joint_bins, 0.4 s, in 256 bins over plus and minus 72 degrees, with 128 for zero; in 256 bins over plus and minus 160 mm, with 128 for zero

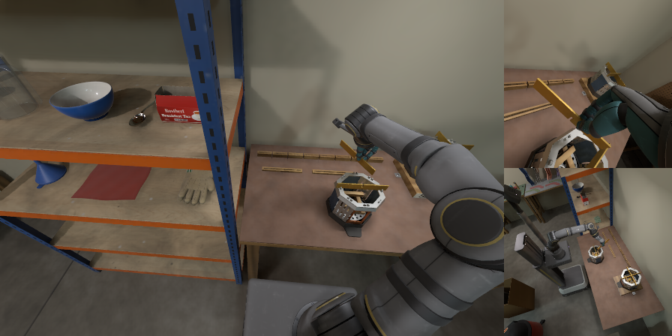R joints -118 -31 -112 95 -70 66 89, 531 -155 199, 6 0 -100, 46 -89 3, 0, tips 13 32 104, 17 43 105, 4 43 105. Torso joints 516. Base. Camera 19 165 668, 68 6 -73, 9 -100 0

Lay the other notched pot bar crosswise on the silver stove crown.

146 151 136 148 147 135 158 0 128 128 128 128 128 128 128 128 128 128 128 128 128
